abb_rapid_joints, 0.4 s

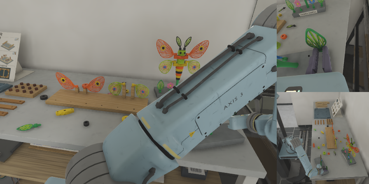R joints 59 49 4 102 66 71 13, 508 -371 74, 84 34 -42, 37 -93 0, 12. Torso joints 491. Base. Camera -126 -80 464, 88 13 -45, 16 -99 4
MoveAbsJ [59.3,49.0,3.8,102.2,65.7,70.8,12.7], vmax, fine, tool0;
g_MoveTo 11.6;
Set_torso [491.0];
Set_base [0.0,0.0,0.0];

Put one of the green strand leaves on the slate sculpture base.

MoveAbsJ [59.8,50.9,4.4,102.2,66.8,71.0,10.3], vmax, fine, tool0;
g_MoveTo 11.4;
